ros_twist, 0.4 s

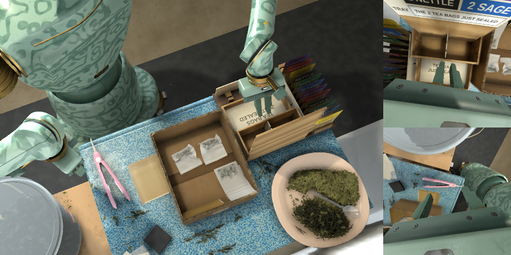R 393 -251 214, -6 0 -100, -100 -8 6, 72. L 629 213 110, 36 -13 -92, -48 -87 -7, 14. Base. Camera 795 -219 1147, -25 23 -94, 72 69 -2

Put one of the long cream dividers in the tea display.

right_twist: {linear: {x: 0.000, y: 0.000, z: 0.000}, angular: {x: 0.00, y: 0.00, z: 0.00}}
right_gripper: {position: 0.072}
left_twist: {linear: {x: -0.109, y: -0.007, z: 0.010}, angular: {x: 0.72, y: 0.28, z: -0.82}}
left_gripper: {position: 0.016}
cmd_vel: {linear: {x: 0.000, y: 0.000}, angular: {z: 0.000}}
